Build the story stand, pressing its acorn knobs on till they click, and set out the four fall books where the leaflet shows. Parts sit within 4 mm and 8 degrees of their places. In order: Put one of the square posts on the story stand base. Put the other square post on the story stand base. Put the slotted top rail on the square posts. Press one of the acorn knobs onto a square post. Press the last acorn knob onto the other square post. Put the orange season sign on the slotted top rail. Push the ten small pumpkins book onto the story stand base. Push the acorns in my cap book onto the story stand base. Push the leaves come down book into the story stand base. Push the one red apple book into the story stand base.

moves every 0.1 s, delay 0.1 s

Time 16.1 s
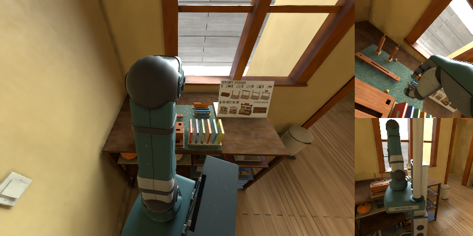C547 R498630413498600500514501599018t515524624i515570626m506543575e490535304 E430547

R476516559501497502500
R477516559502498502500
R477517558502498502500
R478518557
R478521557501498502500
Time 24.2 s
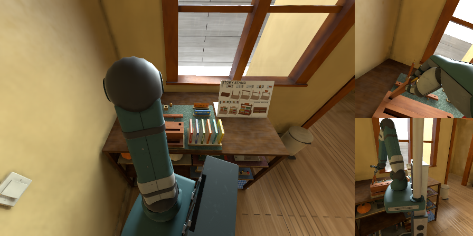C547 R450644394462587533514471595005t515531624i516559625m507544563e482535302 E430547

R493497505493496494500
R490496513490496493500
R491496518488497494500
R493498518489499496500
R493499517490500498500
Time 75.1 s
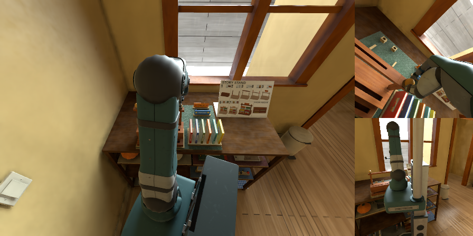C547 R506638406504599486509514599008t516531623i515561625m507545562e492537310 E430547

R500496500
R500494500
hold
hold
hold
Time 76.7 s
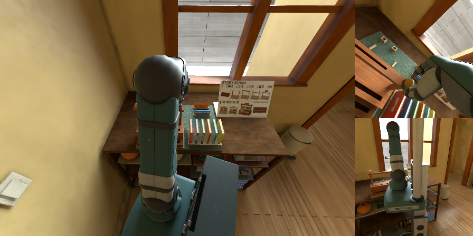C547 R506637406504599486509514599021t516522624i515572625m507544569e492537309 E430547

Rm500499504
Rm500500502
hold
R500498500
R500492500
R501484501t500504501i500495500
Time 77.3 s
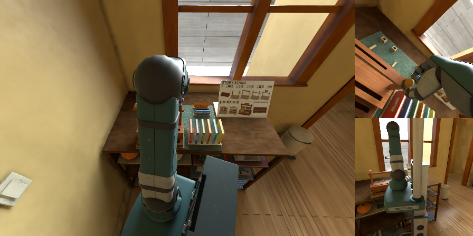C547 R506637406504599486509514599020t515522624i515572625m506544574e492537309 E430547

R507476510501500499500
R515473522503500498500t500504500i499495500
R526485537504501497500t500501500i500499500
R533503546505501496500t501510498i501490498m500500499
R534522549506500496500t500503500i500497500m500500501
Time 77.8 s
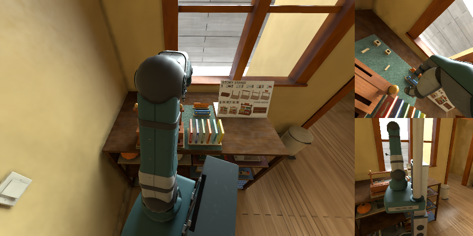C547 R511627414506599489509510599014t515526624i515567625m506544574e494537311 E430547

R533534547506500496500t501509498i501491498m500500499
R531542543506500496500t499498501i499502501m500500501
R530545541506500496500i499503501
R529547540506499496500
R528547540506499495500t500498500
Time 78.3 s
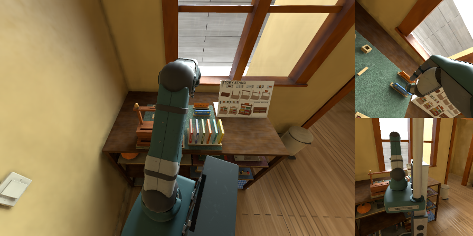C547 R528643438512599497510501600007t515531624i515562625m506544574e502551334 E430547

R529547540506499495500
R529547540505499495500
R528547541505499495500
R527547540506499495500
R526543537505499496500
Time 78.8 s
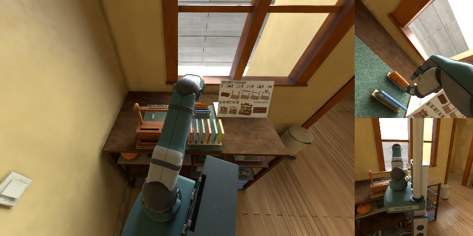C547 R542667459519598505508493599010t515529624i515564626m506544574e510576352 E430547

R523538532505499496500
R517528524504499497500
R510519515
R505509507502500499500
hold
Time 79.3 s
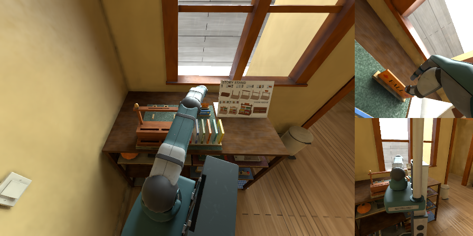C547 R552683473524596511506488599010t515529624i515564626m506544574e515603361 E430547

hold
hold
R500505500
R500510501
R499517500500499499500
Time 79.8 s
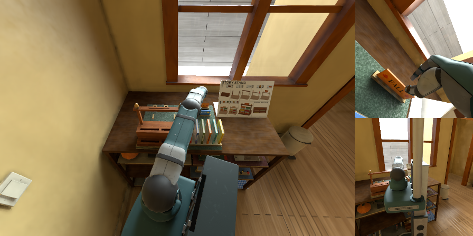C547 R553685474525596512506486599010t515529624i515564626m506544574e515605361 E430547

R499520500
R499518500
R500514500
R500508500
hold
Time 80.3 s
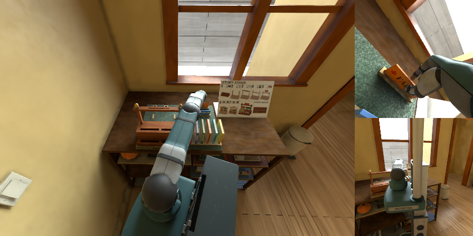C547 R553693474526596512505486599010t515529624i515564626m506544574e515612362 E430547

hold
Rt500505500i501494500
hold
Rt500505500i501494500
Rt500504500i501494500
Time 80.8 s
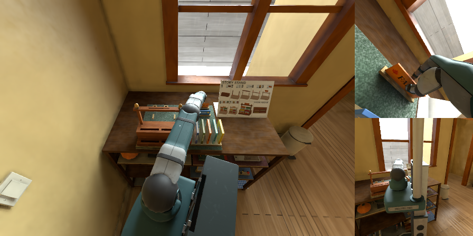C547 R553694474526596512505486599003t515533624i516559626m506544574e515613362 E430547

Rt500504500i500494500
Rt500504500i501494499
Rt500505500
Rt500504498i501494498
Rt501509496i502489496m500500497
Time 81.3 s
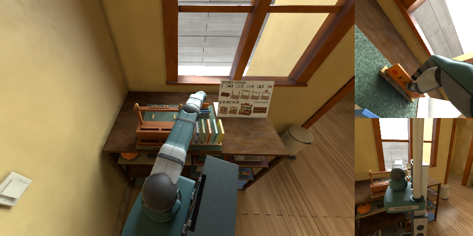C547 R553694474526596512505486599000t515537625i517554626m506544574e515613362 E430547

Rt502514494i503483493
Rt502515494m500500497
R500498500t501515495m500500497
R499493500i498484493m500500497
R499485499m500500497
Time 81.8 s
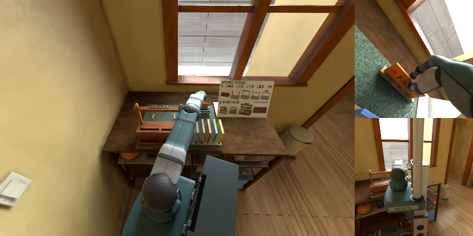C547 R553694474526596512505486599000t517538624i523552626m506544570e515613362 E430547

R498477498m500500497
R495472496499500501500
R487471491498500502500t505514495i496485493m500500497
R479470484497501504500
R472467478496501505500t511512496m500500497
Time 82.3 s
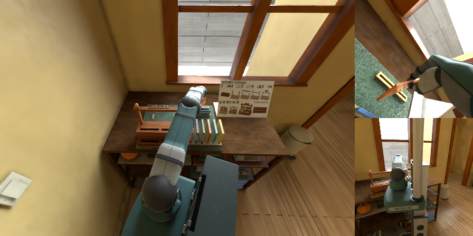C547 R549682471524596511506487599000t510540623i519550625m506544565e514600360 E430547

R468465474495501506500t513514495i502487495m500501498
R466464472494501507500
R465465472494502507500
R464464472494502507500
R464465472494501506500
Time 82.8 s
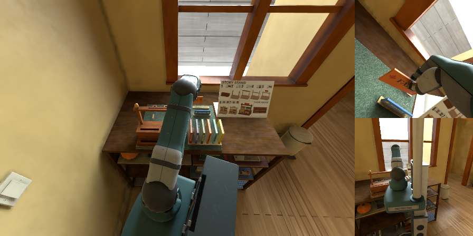C547 R533664458514599503509496599000t513539624i518552626m506545563e507575352 E430547

R464465473493501506500
R464465473493501506500
R464464473493501506500
R464465472493501505500
R464465472493500505500
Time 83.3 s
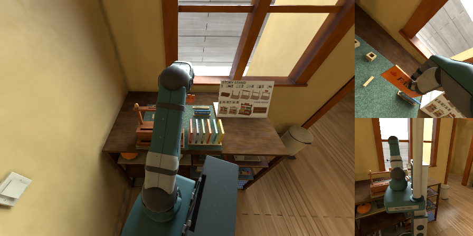C547 R515646443504600492511507599000t515538624i518552626m506545563e499557340 E430547

R464465473493500505500
R463466473493500505500t508515494i501484493
R461469471493500505500
R459474470492500504500i503485494
R458479469492500504500t502514495
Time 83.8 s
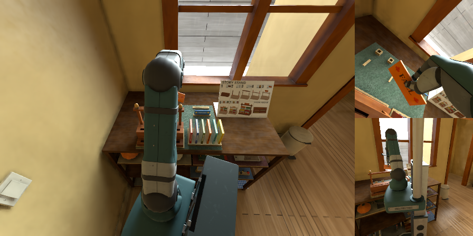C547 R496630428497598482510518598000t522539624i516552626m506545563e492545327 E430547

R459486470492500504500t498514495
R462491472492499503500
R469495478493499502500i500484493
R479498486
R488500493498500501500
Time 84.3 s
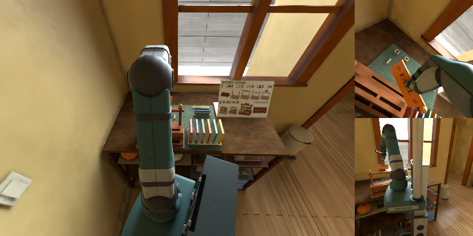C547 R479624414493595470508530595000t521539624i516552626m506545563e487540317 E430547

hold
Rt498514495i503485494
hold
Rt497514495
hold
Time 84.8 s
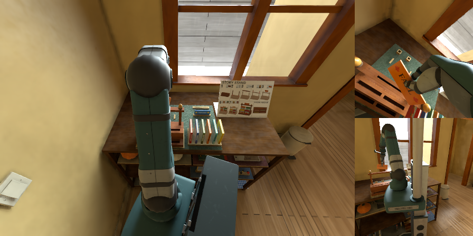C547 R477624413492595469508531595000t521538624i519552626m506545563e486540316 E430547

Rt496512496i500485494
Rt497511496i500486494
Rt498510497i501488495
Rt499509497i502489496
hold
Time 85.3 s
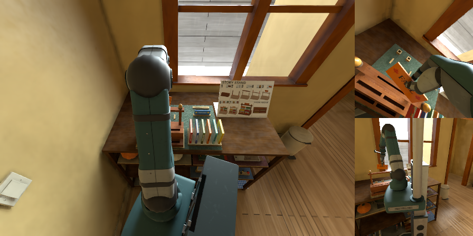C547 R477624413492595469508531595000t519538624i517553626m506545563e486540317 E430547

Rt498509497
Rt498508497i502489496
hold
hold
Ri501490496
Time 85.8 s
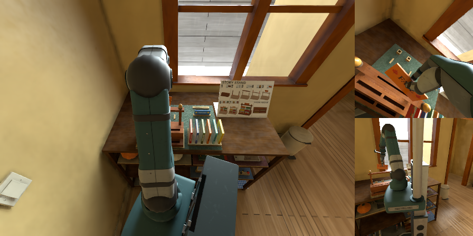C547 R477624413492595469508531595000t518538624i517553626m506545563e486540317 E430547

Rt498508497
hold
hold
R497503499500498500500
R494507498501496499500
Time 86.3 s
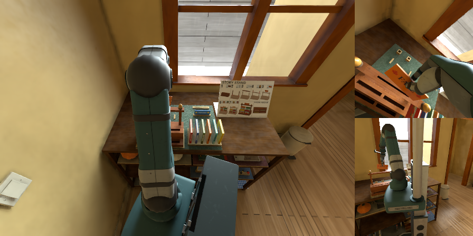C547 R477624413492595469508531595000t517537624i516552626m506545563e486540317 E430547

R492509498501495499500
R492509498501495499500
hold
hold
R500500500500499500500
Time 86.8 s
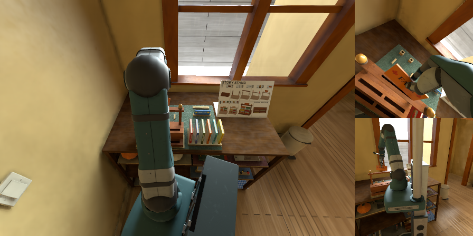C547 R474628412496595470502530595000t517537624i516552626m506545563e485540317 E430547

Rt497508498
R500500500500500500500
R500500499
R500503499
R499505499
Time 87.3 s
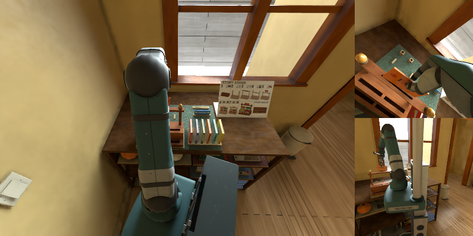C547 R474628412496595470501530595000t515537624i516552625m506545563e485540317 E430547

R497506499
R495505500t500509497
R494504501501500501500
R494503502
R495502503
